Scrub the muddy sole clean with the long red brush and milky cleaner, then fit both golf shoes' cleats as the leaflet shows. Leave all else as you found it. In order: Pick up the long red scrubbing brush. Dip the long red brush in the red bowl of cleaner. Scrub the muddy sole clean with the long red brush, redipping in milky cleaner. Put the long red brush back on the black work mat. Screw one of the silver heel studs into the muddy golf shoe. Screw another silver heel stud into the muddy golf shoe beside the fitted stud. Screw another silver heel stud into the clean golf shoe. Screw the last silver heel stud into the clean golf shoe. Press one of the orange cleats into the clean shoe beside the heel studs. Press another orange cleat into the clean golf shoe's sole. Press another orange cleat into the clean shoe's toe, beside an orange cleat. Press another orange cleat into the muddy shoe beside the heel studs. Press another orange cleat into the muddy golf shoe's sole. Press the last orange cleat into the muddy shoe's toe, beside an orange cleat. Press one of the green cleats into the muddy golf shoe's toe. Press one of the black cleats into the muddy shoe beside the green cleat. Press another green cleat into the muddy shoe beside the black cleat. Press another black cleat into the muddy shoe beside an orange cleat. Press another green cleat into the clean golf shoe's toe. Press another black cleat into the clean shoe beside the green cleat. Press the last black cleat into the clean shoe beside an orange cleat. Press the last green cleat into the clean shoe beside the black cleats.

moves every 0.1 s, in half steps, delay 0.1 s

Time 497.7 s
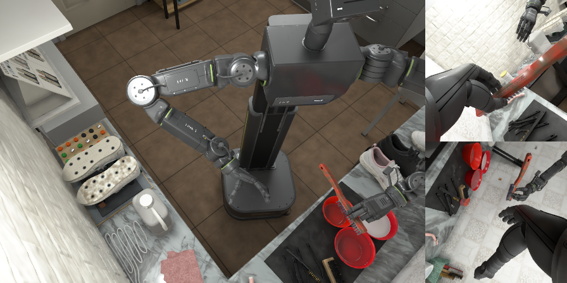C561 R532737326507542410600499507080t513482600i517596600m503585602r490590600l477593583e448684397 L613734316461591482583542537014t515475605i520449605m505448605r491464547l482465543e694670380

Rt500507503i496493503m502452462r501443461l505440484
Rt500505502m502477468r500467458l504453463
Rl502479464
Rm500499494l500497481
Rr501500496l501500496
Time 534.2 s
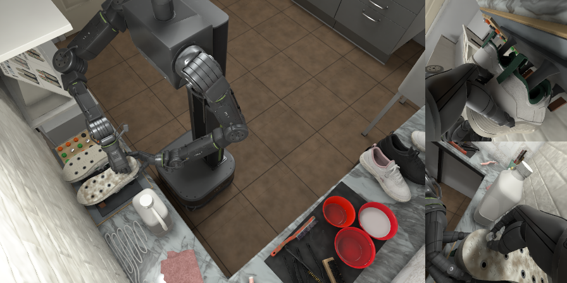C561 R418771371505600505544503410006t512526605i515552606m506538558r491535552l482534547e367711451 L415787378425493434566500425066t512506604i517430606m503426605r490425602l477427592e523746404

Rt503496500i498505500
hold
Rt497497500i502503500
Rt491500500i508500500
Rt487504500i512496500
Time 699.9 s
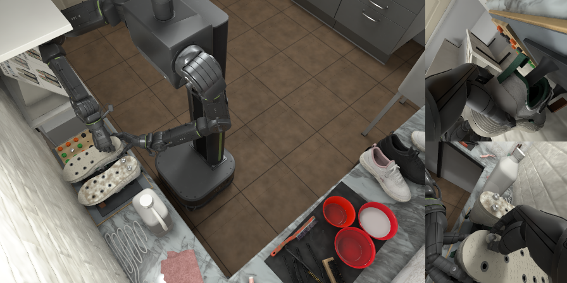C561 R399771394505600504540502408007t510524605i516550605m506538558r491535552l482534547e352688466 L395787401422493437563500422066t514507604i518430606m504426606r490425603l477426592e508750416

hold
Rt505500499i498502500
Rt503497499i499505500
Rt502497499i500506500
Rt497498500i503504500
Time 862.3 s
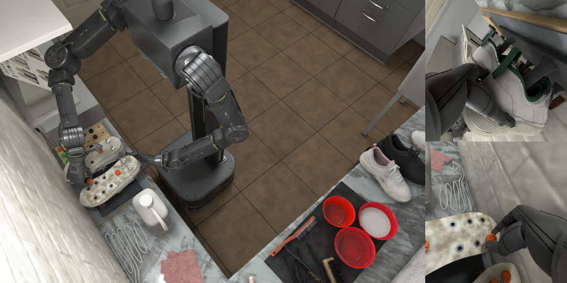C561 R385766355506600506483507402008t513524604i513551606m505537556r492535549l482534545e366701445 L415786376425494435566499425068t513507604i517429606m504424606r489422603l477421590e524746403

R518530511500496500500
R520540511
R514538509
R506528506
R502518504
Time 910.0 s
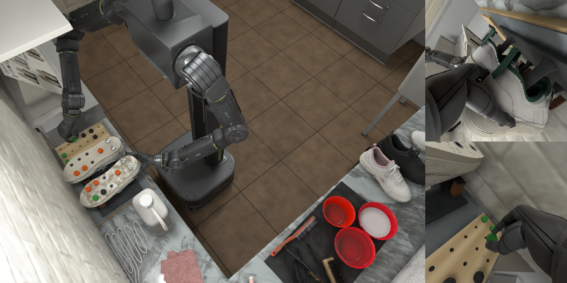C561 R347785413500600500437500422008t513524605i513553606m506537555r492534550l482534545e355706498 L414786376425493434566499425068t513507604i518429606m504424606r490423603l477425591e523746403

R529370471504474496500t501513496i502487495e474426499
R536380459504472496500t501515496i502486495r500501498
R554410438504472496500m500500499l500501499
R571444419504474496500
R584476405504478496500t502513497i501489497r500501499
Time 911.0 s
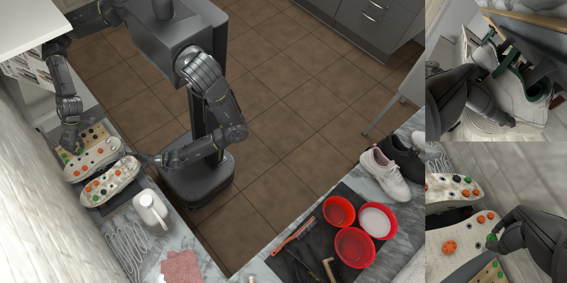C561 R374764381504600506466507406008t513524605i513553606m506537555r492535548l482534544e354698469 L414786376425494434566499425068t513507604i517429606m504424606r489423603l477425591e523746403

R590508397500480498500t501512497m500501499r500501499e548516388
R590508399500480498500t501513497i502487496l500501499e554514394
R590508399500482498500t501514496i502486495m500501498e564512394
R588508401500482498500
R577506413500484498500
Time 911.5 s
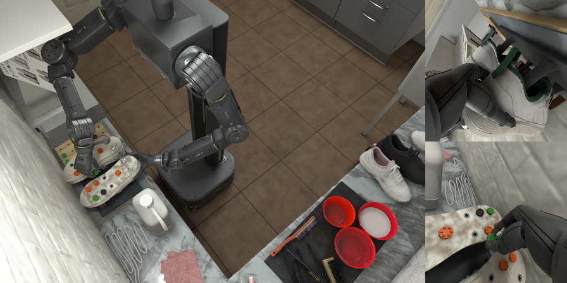C561 R393766359505600508479509403008t513525605i513552606m506538553r492536547l482535543e366700445 L415786376425494434566499425068t513507604i517429606m504424606r489423603l477425591e523746403

R561504432500488498500
R536502459
R517500481
Ll501505501
Rt501510497i502490497
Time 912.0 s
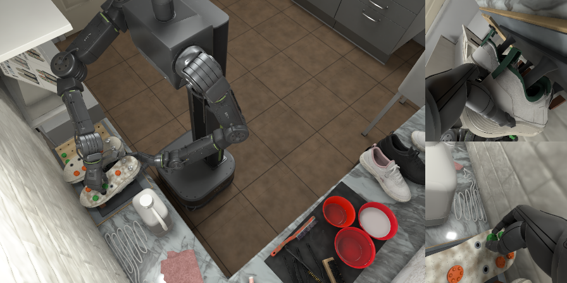C561 R401767350506599509484510402008t513524605i513552605m506538553r492536547l482535543e374702436 L415786376425494435566499425068t513507604i517429606m504424606r489423603l477425591e523746403

Rt500507498i501493498m500500501
Rm500499502r500499501l500499501
Rr500499502l500499502
Rm500499502
R498498504
hold
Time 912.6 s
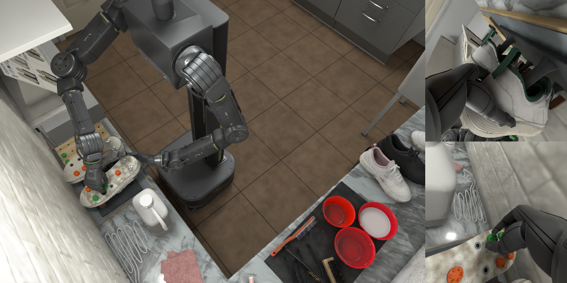C561 R401767350506599509484510402008t513524605i513552606m506537555r492535549l482534545e374702437 L415786376425494434566499425068t513507604i517429606m504424606r489423603l478425591e523746403

hold
hold
R513514514500498500500
R521528521500496502500
R521536523
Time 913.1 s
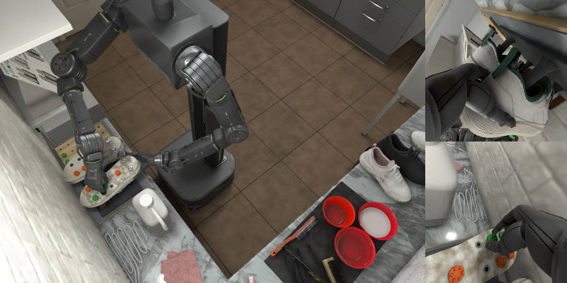C561 R402769351505599509485510402008t513524605i513552606m506537555r492535549l482534545e374703437 L415786376425494434566499425068t513507604i517429606m504424606r489423603l478425591e523746403

R513534516
R506526510
R504518506
Lt496468502i501518498l499505501
hold
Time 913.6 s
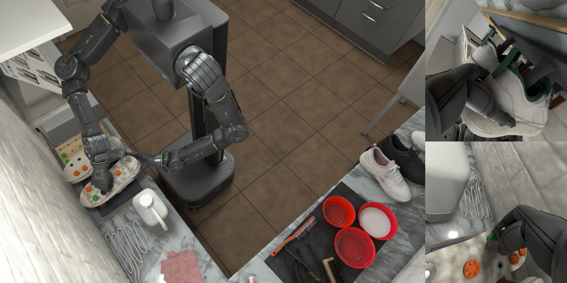C561 R404774353505599509486510401008t513524605i513552606m506537555r492535549l482534545e375706438 L415786376425494434566499425068t513507604i517429606m504424606r489423603l478425591e523746403

Rt501509498i501492498m500500501
Rt501510498i501491497
Rt501511498i501490497m500501499r500500499l500500499
Rt501512497i502488496r500501498
Rt501506499i501494499m500500499r500500499
R500498502t500500499i500501500m500499501r500500501l500500501
Rt500499500l500500501
Rt500498500i500502500
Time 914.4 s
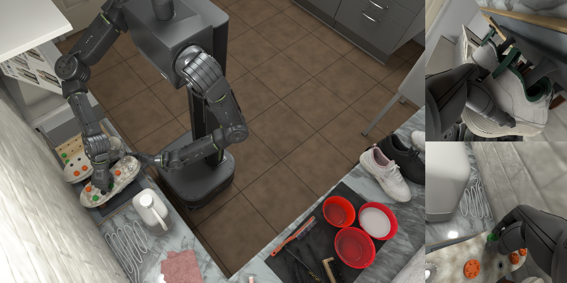C561 R404774353505599509486510401009t513523605i513554606m506536556r492535549l481534545e375706438 L415786376425493434566499425068t513507604i518429606m504424606r489423603l477425591e523746403

Rt500498500i500502500
Rt500497500i500503500
R500490502t500495500i500507500m500500502r500500502l501499502
R498474500t500496500i500506500m500501503r500499504e492480496
R496466512t500498500i500504500m499500505l501499503 Lt496468502i499517498l500506501
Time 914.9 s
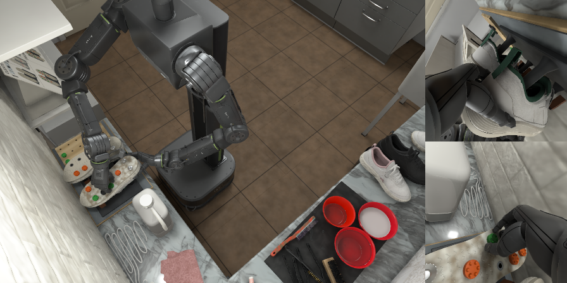C561 R404773353505599509486510401017t512518605i513560606m506536557r492535551l482533546e374705438 L415786376425494435566499425068t513507604i518429606m504424606r490423603l477425591e523746403

R497470534m499500504r500498503l500499502
R498486544m500500503r500500502l500499502
R499500534m500500502
R501512518r500500501l500500501
R502520508l500500501
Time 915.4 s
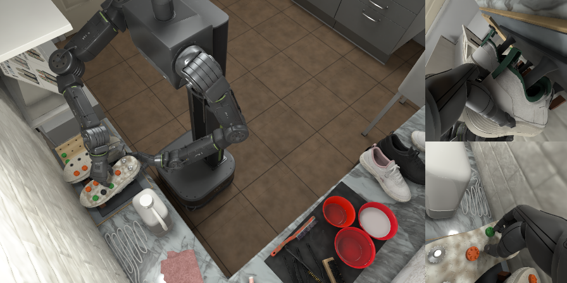C561 R403770358505600509486509401018t512518605i513561606m505536562r492534555l482532549e370703442 L415786376425494434566499425068t513507604i517429606m504424606r489423603l477426591e523746403

R502522504
R502526506
R500528506
hold
Ri499500500
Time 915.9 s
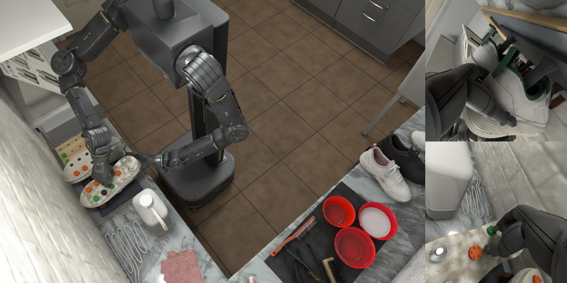C561 R404771358505600507486507401018t512518605i513561605m505536562r492534555l482532550e371705442 L415786376425493434566500425067t515507604i517429606m503425606r489423603l477426591e523746403

hold
R498522508 Lt493468501i501518497r501505500l502505501
Ri499500501
R498518508
R494498508i499500502
R489476514506502500500
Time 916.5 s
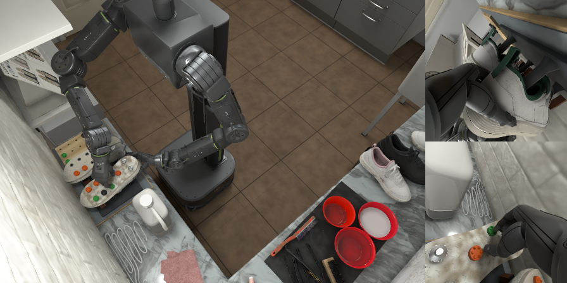C561 R404772358505600506486507401018t512518605i512560604m505536562r492534555l482532550e370705442 L415786376425493434566500425067t515507604i517429606m503425606r489423603l477426591e523746403

R466468541504514500500e463474531
R443466570502528502500e448478560 L500498502t494468501i500517498
R424474599500538504500i500500499e439486586
R416480611498542504500i501500499e442494602
R412486613498542504500e448494608
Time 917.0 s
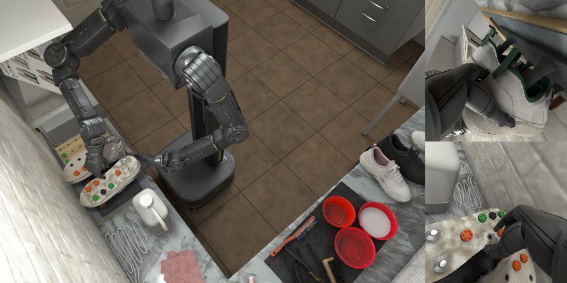C561 R394766370505600507471508405018t512518605i512561606m505536562r492534555l482532550e360702455 L415786376425494435565499424067t513507604i518430606m504425606r490423603l478425591e524746403

R412488613498542504500e456492610
R412490613500542504500e464492611
R412490613500544504500e470488613
R412490615500544504500e478486611
R412490615498544504500e484482613
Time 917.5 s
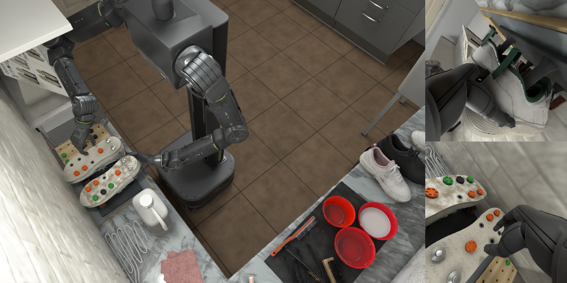C561 R375764393504600504443505418018t512518605i513561605m505536562r492534555l482532550e353700479 L414786376425494435566499424067t513507604i518430606m504425606r490423603l478425591e524746403

R414500613498544504500e492486610
R414514609498544504500e500490602 Lt495468502l499506502
R424544599498540504500
R433572589500538504500
R445598574500534504500
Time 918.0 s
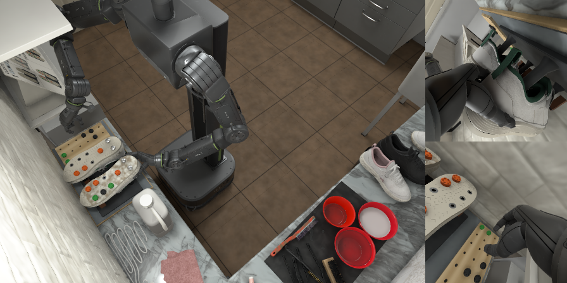C561 R358767415502600501421502439018t512518605i513561605m505536562r492534555l482532550e353699499 L414786377425494435566499425068t513507604i518430606m504425606r490423603l477425591e524746403

R450612566500532504500 Lt496468502l500505501
R456618560498528504500e520542511
R462620555498524504500e520544503
R474608545e518540495
R483588533500508502500
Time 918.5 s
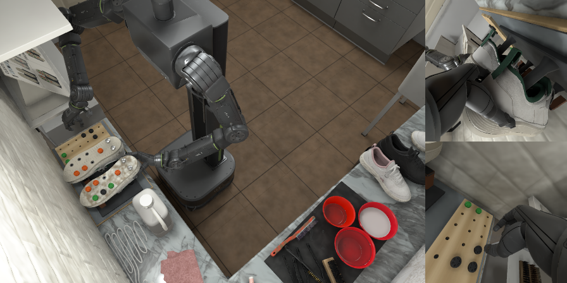C561 R347791429500600500410500457018t512518605i513561605m505536562r492534555l482532550e357708502 L414786377425493435566499425068t513507604i518430606m504425606r490423603l478425591e524746403

R495554518
R498526508
hold
hold
hold
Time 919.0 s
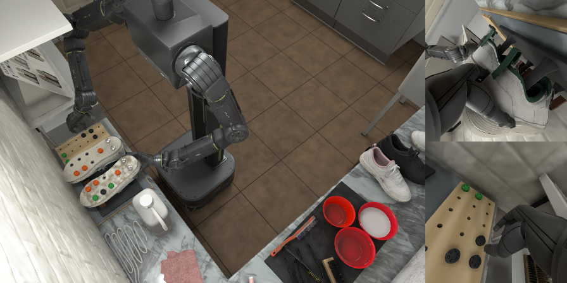C561 R346801432500600500409500459018t512518605i513561605m505536562r492534555l482532550e358711502 L414786377425493435566499425068t513507604i518430606m504425606r490423603l478425591e523746403

hold
hold
R502498500
R504498498
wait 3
Lt497468502r499505500
hold
R502502500
R502516498
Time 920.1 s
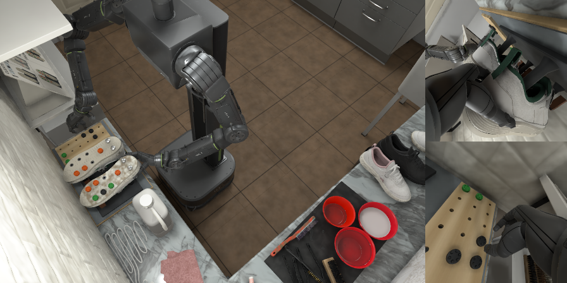C561 R346800431500600500409500459018t512518605i513561605m505536562r492534555l482532550e359711501 L414786377425493435566499425068t513507604i518430606m504425606r489423603l478425591e523746403

R502530496
R502538496
R504538498
R504530500
R502520500
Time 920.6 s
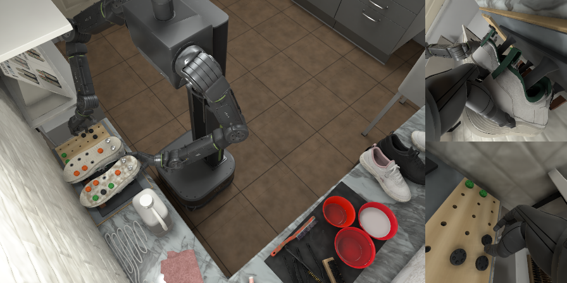C561 R346807431500600500409500459018t512518605i513561605m505536562r492534555l482532550e360716498 L414786377425494434566499425068t513507604i518430606m504425606r489423603l478425591e524746403

R502510500
hold
hold
hold
R502500502t500507499i500496500
hold
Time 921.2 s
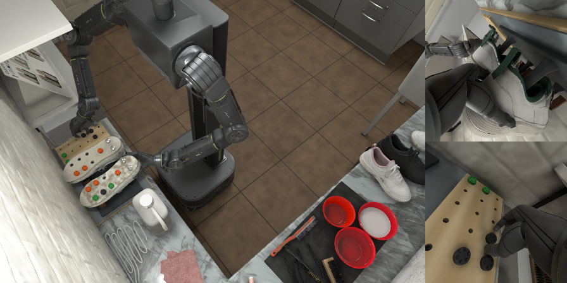C561 R346809430500600500409500459017t512518605i513560605m505536562r492534555l482532550e361717498 L414786377425493434566499425068t513507604i518430606m504425606r489423603l478425591e523746403

Ri500496500
Rt500504500i500496500
Ri500496500
Rt500498500i500495500
Rt500501500i500499500
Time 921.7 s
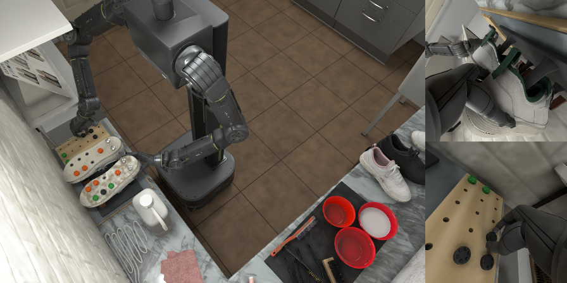C561 R346809431500600500409500459010t512523605i513555606m505536562r492534555l482532550e361717498 L414786377425493434566499425068t513507604i518430606m504425606r489423603l478425591e523746403

Rt501506498i501495498m500500499
Rt501512497i501491497m500500497r500500498l501501498
Rt501513497i501489497
R502492500t501511497m500500497r500500497
R502480500m500500497l500500498
R502454498i502489497r500500498l500500498
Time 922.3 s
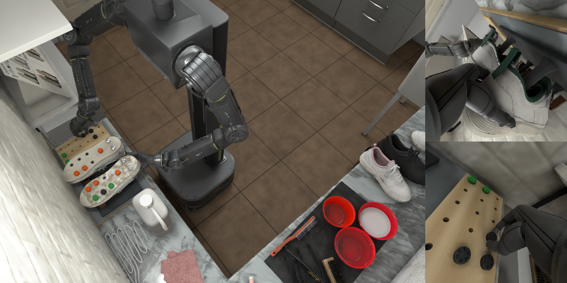C561 R346809431500600500409500459007t513526604i513554605m505536559r492534553l483533548e361716498 L414786377425493434566499425068t513507604i518430606m504425606r489423603l478425591e523746403

R506422496m500500497r500500498e479458521
R511394486500496500500e475446523
R519378475500488498500m500500497r500500498l500500498e473438519
R529372461502478498500
R536372451502468496500m500500498r500500498
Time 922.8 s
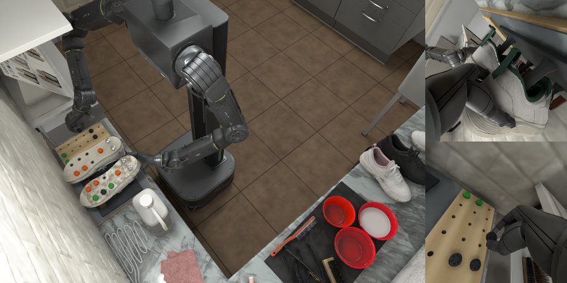C561 R348790428500600500410500456007t513526604i513554605m505537555r492533550l482533545e356706502 L414786377425493434566499425068t513507604i518430606m504425606r489423603l478425591e523746403

R542376440502460496500
R544380434502456496500
R551396422504456496500m500501499r499501499l500501499e478456457
R563424408504454496500e481470429
R572456393504456496500e486484404
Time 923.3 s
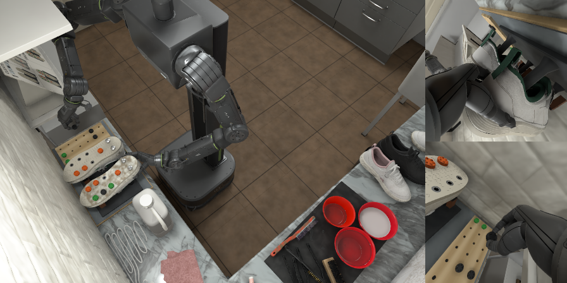C561 R357766414502600502426503432007t513526604i513555605m505537553r492534548l482534544e352697497 L414786377425493434566499425068t513507604i518430606m504425606r489423603l478425591e523746403

R578482385502456494500
R580498381502458496500
R580506381502458496500r500501499l500501499
R580508381502460496500e523510379
R580508381500460496500e532508381
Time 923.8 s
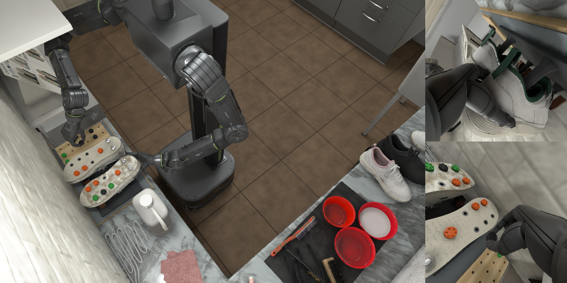C561 R372763390504600506451507413007t513526604i513555605m505538553r491535548l482535543e353698473 L414786376425493434566499425068t513507604i518430606m504425606r489423603l478425591e524746403

R580508381500460496500e540504380
R582508381500460496500e548504386
R574506391500462496500e552502394
R563504408500468496500
R544502434498478498500
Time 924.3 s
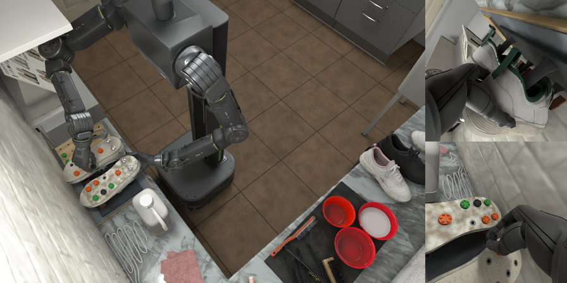C561 R389765365505599509478510403007t513526604i513555605m505538553r492535547l482535543e363698449 L415786376425493435566499425068t513507604i518430606m504425606r489423603l478425591e524746403

R525502465 Lt498468502m500513497r501505500l499505501
R510500488498496500500
hold
hold
hold
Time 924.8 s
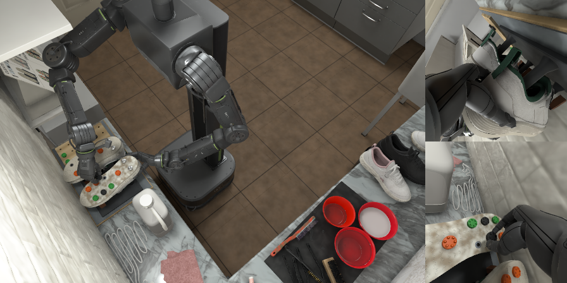C561 R393766359505599509486510402007t513526604i513555605m505538553r492535547l482535543e365699445 L415786376425493435566499425068t514507604i518430606m504425606r490423602l477426591e524746403

hold
hold
R498500504
hold
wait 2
Lt497468502l501505501
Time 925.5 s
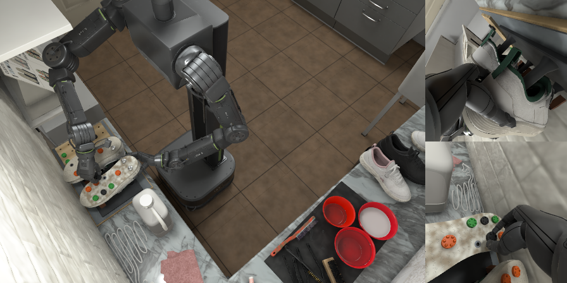C561 R393766359505599509486510402007t513526604i513555605m505538553r492535547l482535543e365699445 L415786376425493434566499425068t514507604i518430606m504425606r490423602l478426591e524746403

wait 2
R509514514
R517528521
R517538523
R511536516
R504528508
R502518504
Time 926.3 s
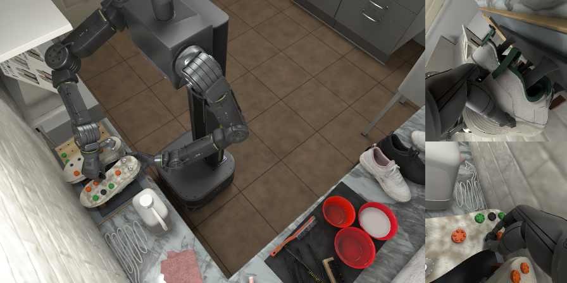C561 R395772362505599509486510402007t513526604i513555605m505538553r492535547l482535543e366703446 L415786376425494434566499425068t514507604i518430606m504425606r490423602l478426591e524746403

hold
R500502504498500500500
hold
hold
R500500502
